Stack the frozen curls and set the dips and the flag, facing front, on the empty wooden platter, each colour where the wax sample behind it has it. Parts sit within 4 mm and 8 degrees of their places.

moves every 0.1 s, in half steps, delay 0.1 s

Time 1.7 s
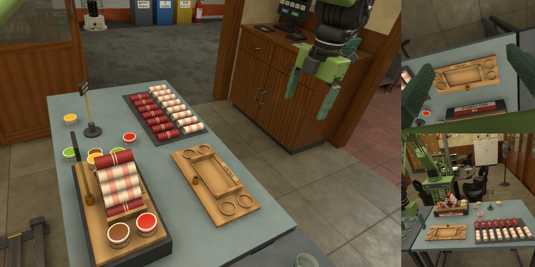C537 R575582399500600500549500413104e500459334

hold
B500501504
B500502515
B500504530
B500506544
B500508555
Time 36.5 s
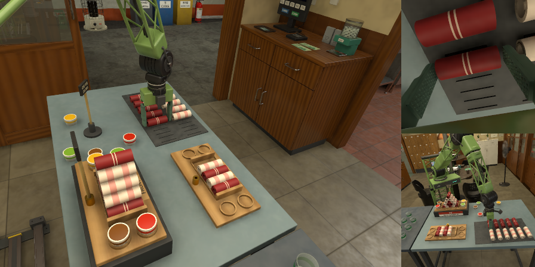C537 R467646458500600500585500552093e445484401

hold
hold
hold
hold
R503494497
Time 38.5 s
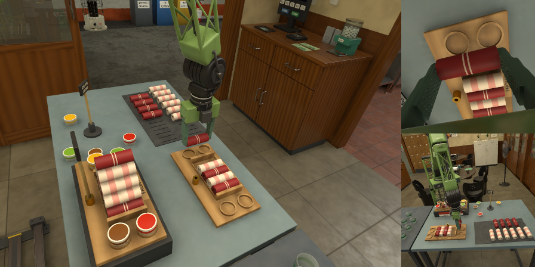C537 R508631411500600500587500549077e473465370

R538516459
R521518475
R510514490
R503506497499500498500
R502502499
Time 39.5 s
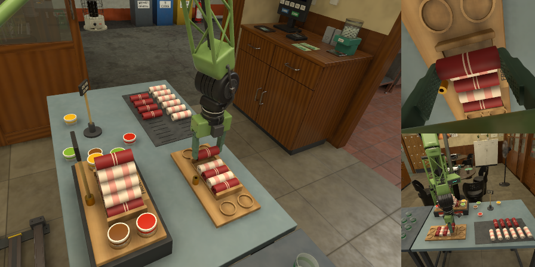C537 R515636403500600500587500549077e482468366

R500530500
R500524500
R500520500
R500512500
R500506500500500500509
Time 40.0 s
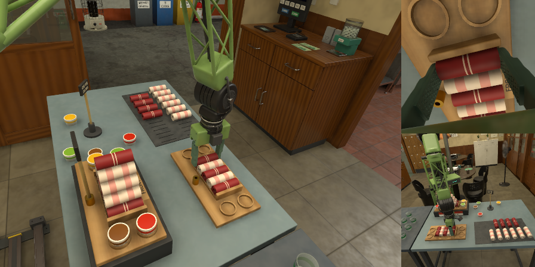C537 R515644403500600500587500549077e485474369

hold
hold
hold
R500498500
R500486500
R498470501500500500507
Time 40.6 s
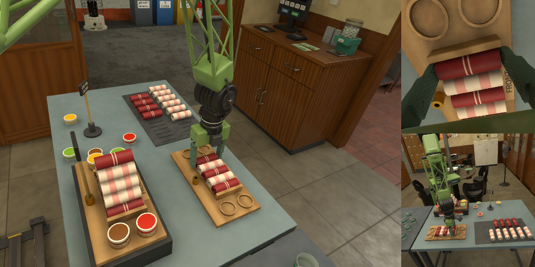C537 R516644403500600500587500549086e485474369

R494452512
R488444530
R478454559
R468470585
R464486599500498500500
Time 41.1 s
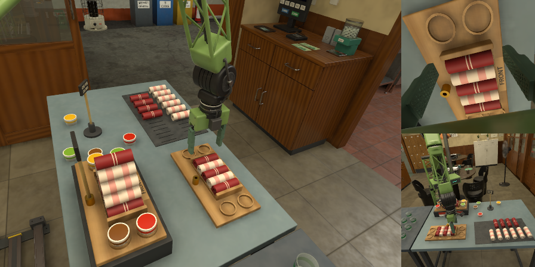C537 R512631413500600500587500549093e475467371

R464492601
R462496603500498500500
R461498601500498500500
R461504601501498502500
R464510601501496502500
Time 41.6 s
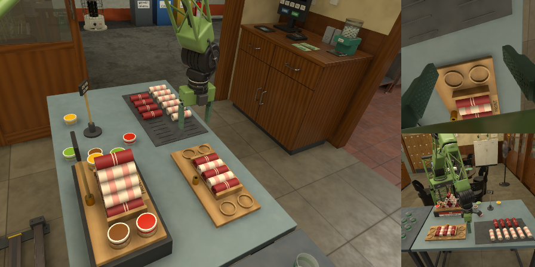C537 R503630438500600499587500550093e466472382

R464516601
R463518597502498499500
R467522586
R473526571
R483524549
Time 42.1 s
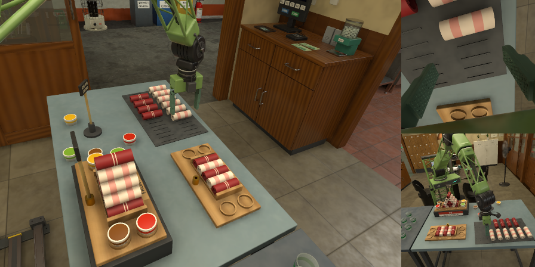C537 R493634464500600499585500552093e457485396

R491518528
R496508511
hold
hold
hold
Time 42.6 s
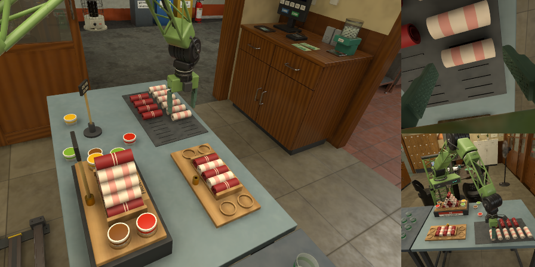C537 R490638472500600500585500552093e456490400

R502518499
R502534499
R500540500
R500532500
R500522500
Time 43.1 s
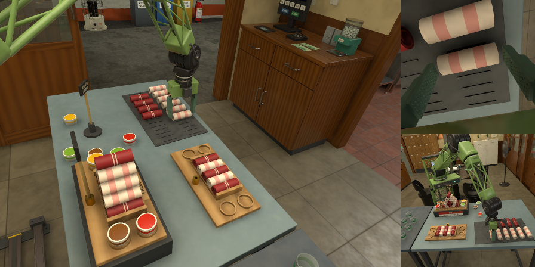C537 R490644472500600500585500552093e457494402

R500514500
R500506500
R500502500
R500500500500500500482
hold
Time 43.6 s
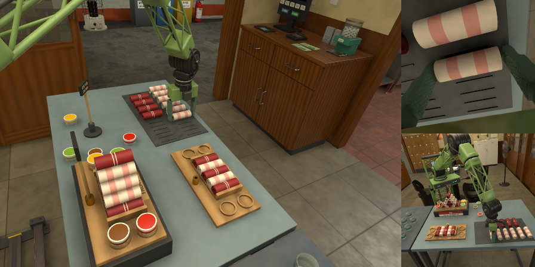C537 R490647472500600500585500552093e457497403

hold
hold
hold
hold
R502498499
R503488495
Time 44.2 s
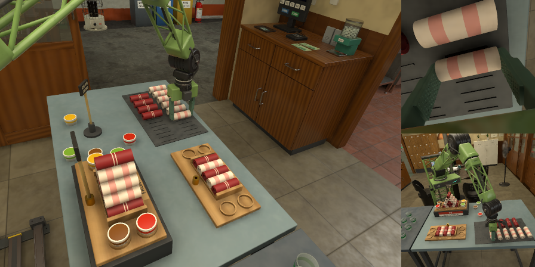C537 R490647472500600500585500552077e457497403

R506476485
R514468463
R525466439
R534466421
R538472410
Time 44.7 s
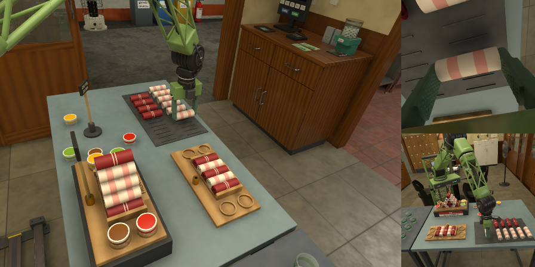C537 R496639459500600500585500552077e461486395

R539476409498502501500
R538478407
R538480407500502500500
R540484406
R541486405
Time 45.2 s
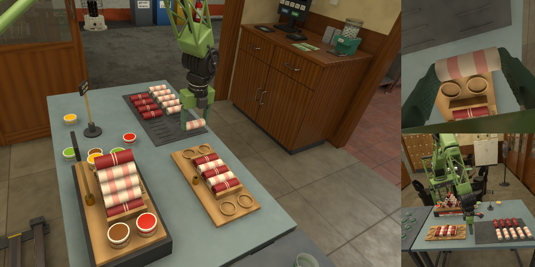C537 R506633433500600501586500551077e470474380

R540488406497502500500
R538490404
R538494404500502500500
R541494405500502500500
R540496406
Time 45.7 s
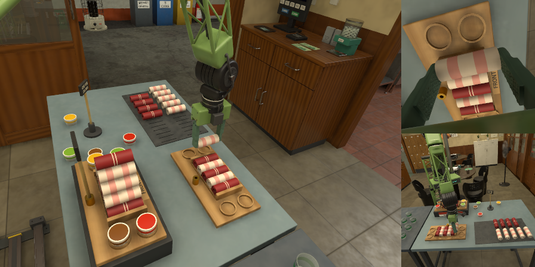C537 R517631407500600500587500549077e481466365

R540502406
R538504407500502500500
R534508418
R528512433
R518514455
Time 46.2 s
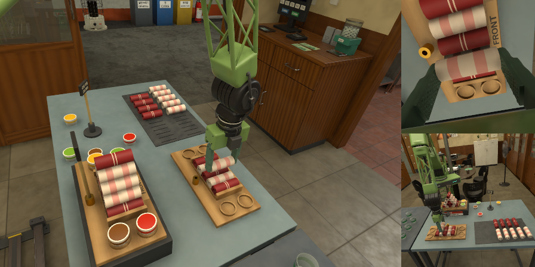C537 R526632385500600501587500549077e489463354

R510512474
R504508489
hold
hold
hold
R501506502
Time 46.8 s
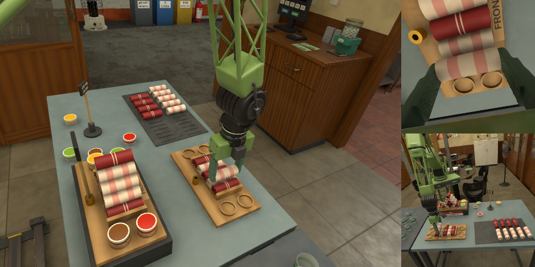C537 R528634380500600500587500549077e493465351

R501512502
R500514500
R500514500
R500510500
R500508500
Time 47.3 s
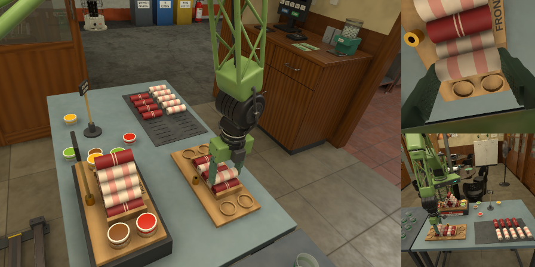C537 R528637380500600500587500549077e495467352

hold
R500502500500500500509
hold
hold
hold
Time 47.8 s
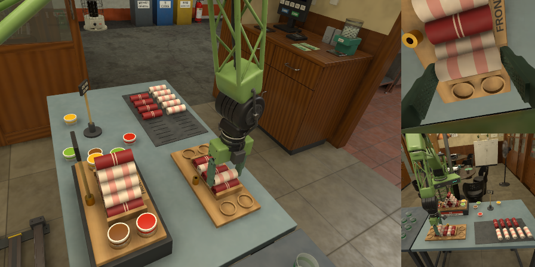C537 R528638380500600500587500549086e495468352

R500498500
R500486500
R498470501500500500507
R492452509
R482444522
R462456549
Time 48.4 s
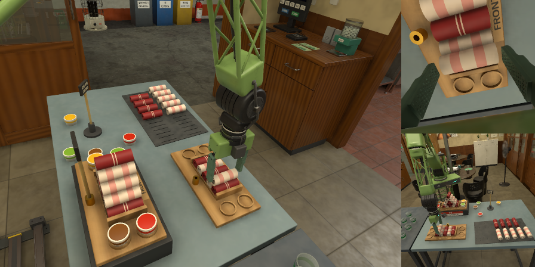C537 R527630382500600500587500549093e490461350

R447478571
R437492584
R433494585500498500500
R431496587
R431500589
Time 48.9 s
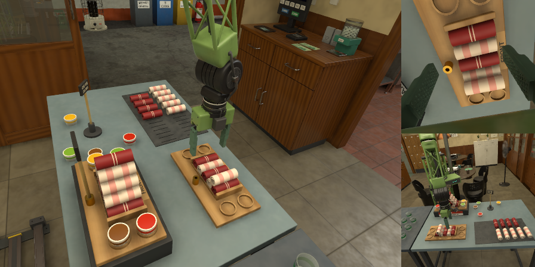C537 R513625400500600500587500549093e478459360

R432504588500498500500
R432504588
R432506588501498502500
R432508588
R433512585500498500500
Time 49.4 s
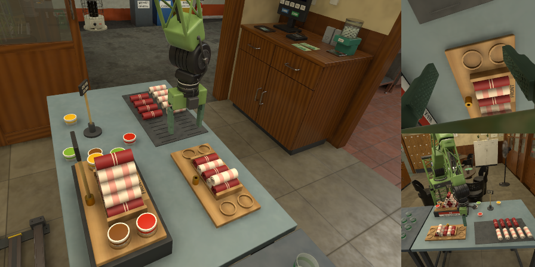C537 R495626424500600500586500550093e463463376

R431514587
R432516588
R434520587501498502500
R434520587
R436522583
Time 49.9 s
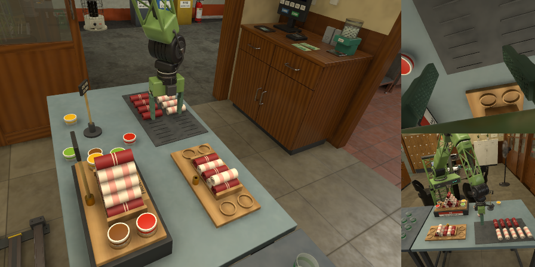C537 R476630448500600500586500552093e449471390

R442524575
R451526563500498500500
R467524542
R482518525
R493510508
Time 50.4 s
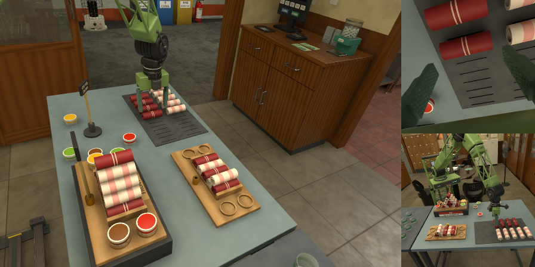C537 R461637467500600499585501553093e438482402

R497502503
hold
hold
R500518500
R500534500502502499500
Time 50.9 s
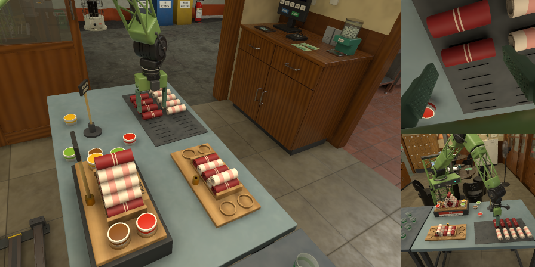C537 R461638468500600499585501553093e438482403

R501540502
R500532500500500500500
R500524500
R500514500
R500504500
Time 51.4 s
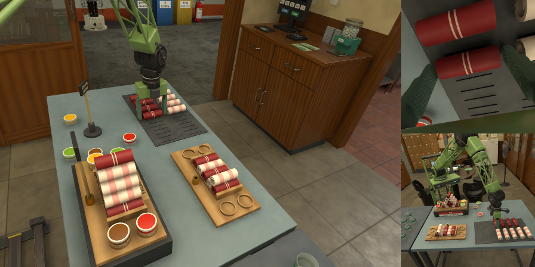C537 R461647468500600500585500552093e439488406

hold
R500500500500500500482
hold
hold
hold
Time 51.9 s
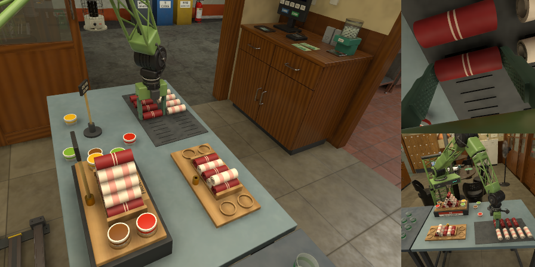C537 R461647468500600500585500552079e439489406

R502498499
R503488495
R510476487
R526464466
R544460443
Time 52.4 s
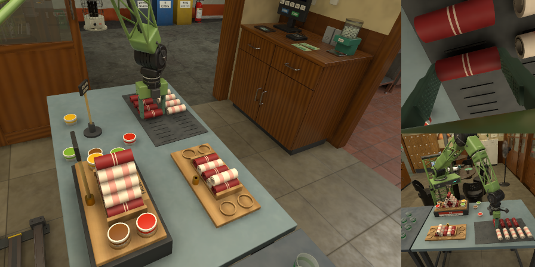C537 R462643466500600500585500552077e441484403

R557462428
R562466421
R565470419500502500500
R565472419
R564476417
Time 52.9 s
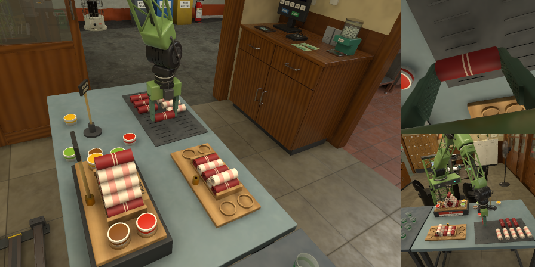C537 R477635448500600501586500552077e450473391

R564478417498502501500
R566478416
R567480417
R567484417499502498500
R567488417
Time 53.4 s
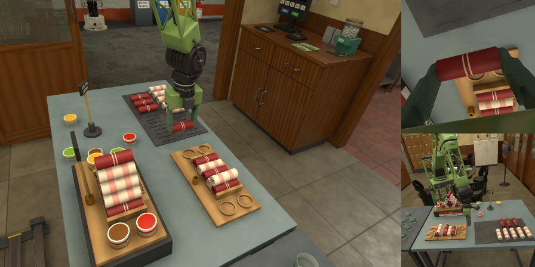C537 R495628425499600500586500551077e464465377

R566490416
R567492415500502500500
R567494415
R565496419
R557502428
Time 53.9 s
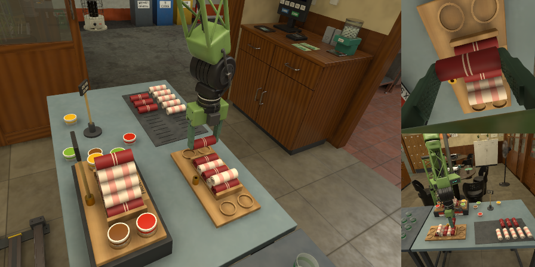C537 R513626401500600501587500549077e478460361

R548510438
R533514458
R518516478
R507510492
hold
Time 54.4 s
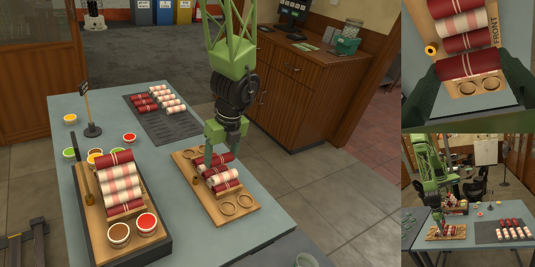C537 R524628387500600500587500549077e488461353

hold
hold
R500512500
R500526500
R500534500
